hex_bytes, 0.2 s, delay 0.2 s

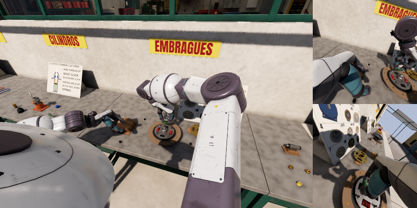R 51 608 687, 0 100 0, 95 0 -33, 10, tips 21 37 153, 23 79 155, 8 55 81. L -219 584 623, 71 71 1, 2 0 -100, 26, tips 21 -26 153, 22 -91 155, 9 -55 93. Base. Camera 704, -1 57 82, 100 2 0

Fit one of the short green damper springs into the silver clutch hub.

7FC7FB80B8057F9804FFF800800800800800800800800800800800800800800800C62800800800800800800800800800800800800
